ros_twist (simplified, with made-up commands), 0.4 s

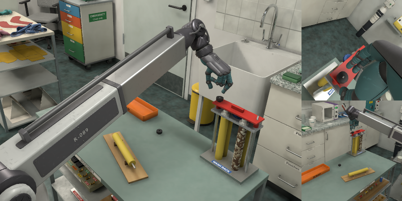R 800 247 310, 2 1 -100, 56 -83 0, 38, tips 15 21 122, 24 74 123, 7 74 123, -9 31 78, -18 32 70. Base. Camera 147 -568 818, 37 79 -49, 91 -41 2

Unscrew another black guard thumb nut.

twist: {linear: {x: 0.011, y: -0.029, z: -0.022}, angular: {x: 0.01, y: 0.00, z: -0.78}}
gripper: {position: 0.038}
thumb: {thumb_x: 0.000, thumb_y: 0.000, thumb_z: 0.000}
index: {index_x: 0.000, index_y: 0.000, index_z: 0.000}
middle: {middle_x: 0.000, middle_y: 0.000, middle_z: 0.000}
ring: {ring_x: 0.000, ring_y: 0.000, ring_z: 0.000}
little: {little_x: 0.000, little_y: 0.000, little_z: 0.000}
cmd_vel: {linear: {x: 0.000, y: 0.000}, angular: {z: 0.000}}
